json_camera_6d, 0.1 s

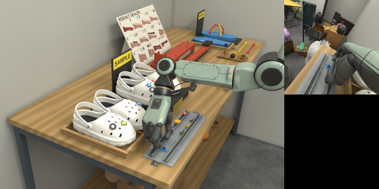R 72 169 1044, 12 93 35, -50 36 -79, 21, tips 22 28 128, 23 84 130, 8 52 89, -13 48 80. Base. Camera 644, 2 -88 -47
{"arm": {"position": [0.072, 0.169, 1.044], "rotation": [0.855, 0.077, -0.512, -0.503, 0.359, -0.786], "gripper": 0.021, "thumb": [0.022, 0.028, 0.128], "index": [0.023, 0.084, 0.130], "middle": [0.008, 0.052, 0.089], "ring": [-0.013, 0.048, 0.080]}, "base": [0.000, 0.000, 0.000]}

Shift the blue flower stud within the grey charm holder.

{"arm": {"position": [0.071, 0.180, 1.045], "rotation": [0.849, 0.040, -0.527, -0.505, 0.357, -0.786], "gripper": 0.021, "thumb": [0.022, 0.028, 0.128], "index": [0.023, 0.083, 0.130], "middle": [0.008, 0.052, 0.089], "ring": [-0.013, 0.048, 0.080]}, "base": [0.000, 0.000, 0.000]}
